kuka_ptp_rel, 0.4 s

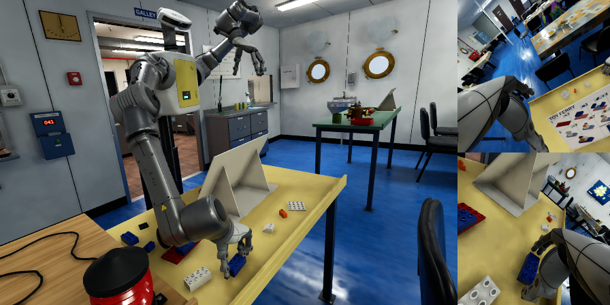R joints 42 66 -107 46 2 59 41, 503 -565 24, 1 2 -100, 27 96 3, 79, tips 11 4 134, 25 98 136, 7 99 135, -11 44 71. L joints 122 44 -81 115 -87 78 -94, 433 -42 542, -9 5 -99, -97 21 10, 104, tips 9 10 133, 25 -112 135, 6 -113 135, -11 -113 131. Torso joints 821. Base. Camera 683 -1054 477, -32 91 -27, 95 31 -8

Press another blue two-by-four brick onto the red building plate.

R: PTP_REL {A1 -0.09, A2 -0.17, A3 0.01, A4 -0.31, A5 0.07, A6 0.13, A7 -0.05}
R: GRIP(68.8)
R: SET_thumb({thumb_x 1.2, thumb_y 6.0, thumb_z 0.1})
R: SET_index({index_x 0.1, index_y -4.3, index_z 0.0})
R: SET_middle({middle_x 0.3, middle_y -5.9, middle_z 0.0})
